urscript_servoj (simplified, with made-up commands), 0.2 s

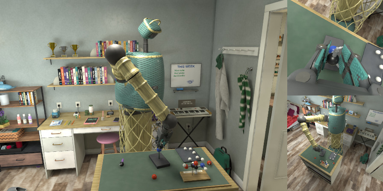R joints 116 26 27 105 144 59 40, 585 -187 158, -54 8 -83, 14 99 0, 30. Torso joints 814. Camera 1572 -811 769, -86 44 -25, 46 89 -1
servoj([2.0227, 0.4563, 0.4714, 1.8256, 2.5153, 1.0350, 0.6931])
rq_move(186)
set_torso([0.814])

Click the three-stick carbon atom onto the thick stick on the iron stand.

servoj([2.0014, 0.4560, 0.4715, 1.8289, 2.5161, 1.0249, 0.6898])
rq_move(255)
set_torso([0.812])
